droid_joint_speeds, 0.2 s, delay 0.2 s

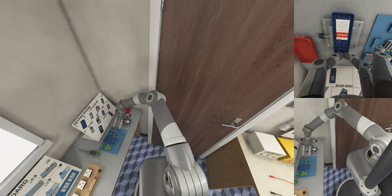R joints -8 79 42 72 -64 42 -114, 635 413 58, 8 24 -97, -96 29 0, 0, tips 0 -10 176, 30 102 174, 0 8 178, -30 105 172. Torso joints 909. Base. Camera 21 153 1000, 70 -3 -71, -5 -100 0

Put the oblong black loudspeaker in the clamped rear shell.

[0.01, 0.03, -0.01, -0.02, 0.00, -0.01, -0.02, 1.00, 0.000, 0.000, 0.000, 0.000, 0.000, 0.000, 0.000, 0.000, 0.000, 0.000, 0.000, 0.000, 0.000, 0.000, 0.000, 0.00]
